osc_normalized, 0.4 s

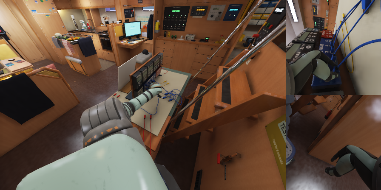R 132 -339 610, 0 0 -100, 99 17 0, 13, tips 13 22 105, 13 57 105, 6 37 62. L 408 683 906, -31 55 -77, -69 -69 -22, 2, tips 5 -27 103, 14 -47 105, 5 -38 53. Base. Head 62 42. Camera 46 74 1489, 33 66 -68, 88 -47 -3

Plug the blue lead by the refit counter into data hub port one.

[0.003, -0.006, -0.004, 0.001, 0.004, 0.000, 0.68, 0.000, 0.000, 0.000, 0.000, 0.000, 0.000, 0.000, 0.000, 0.000, -0.038, 0.044, -0.006, 0.000, 0.000, 0.000, 1.00, 0.002, -0.009, -0.002, 0.003, 0.006, -0.001, 0.000, 0.000, 0.000, 0.000, -0.001, -0.001, 0.000, 0.000]
